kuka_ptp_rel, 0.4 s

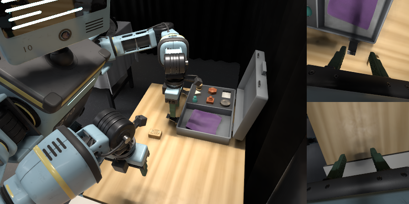R joints 143 52 -96 117 109 -83 -26, 456 -192 138, 0 19 -98, 100 1 0, 61. L joints 132 35 -89 106 97 -93 73, 494 134 99, 0 0 -100, 2 -100 0, 57. Torso joints 293. Base. Camera 661 -493 667, -30 72 -63, 94 33 -7

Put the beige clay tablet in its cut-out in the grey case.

R: PTP_REL {A1 -0.21, A2 -0.02, A3 -0.16, A4 0.05, A5 -0.18, A6 0.20, A7 0.01}
L: PTP_REL {A1 -1.79, A2 -7.63, A3 -0.60, A4 5.44, A5 -1.27, A6 2.27, A7 12.98}
SET_torso({t1 1.9})
